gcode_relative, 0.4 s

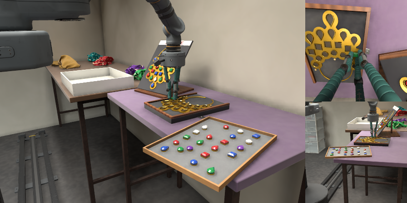R 653 166 41, -1 1 -100, -71 70 1, 19. Camera 98 -652 325, 46 84 -30, 87 -49 -3

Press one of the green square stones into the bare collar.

G91 G1 X0.1 Y0.3 Z9.4 A0.2 B-0.3 C0.0 S34.4
